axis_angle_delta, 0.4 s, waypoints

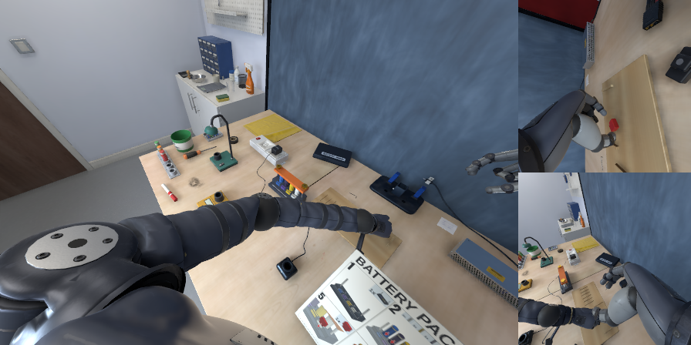R 617 -290 381, -23 63 -74, 94 35 0, 46, tips 15 16 124, 23 77 126, 6 77 126, -10 40 66, -21 39 59. L 619 -182 39, 57 11 -81, -19 98 0, 22, tips 15 -21 124, 15 -73 125, 7 -43 74, -9 -40 66, -22 -39 60. Base. Head 29 46. Camera 121 38 688, 61 33 -72, 48 -88 0

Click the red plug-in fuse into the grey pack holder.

right position: 0.0 0.0 0.0; rotation: -0.13 -0.97 -0.19 0.2; thumb: 0.0 0.0 0.0; middle: 0.0 0.0 0.0; ring: 0.0 0.0 0.0; little: 0.0 0.0 0.0
left position: 0.7 0.1 -1.9; rotation: -0.26 -0.84 0.48 0.7; thumb: 0.0 0.0 0.0; index: 0.0 -0.1 0.0; middle: 0.0 0.0 0.0; ring: 0.0 0.0 -0.1; little: 0.0 0.0 -0.1
base: 0.0 0.0 0.0
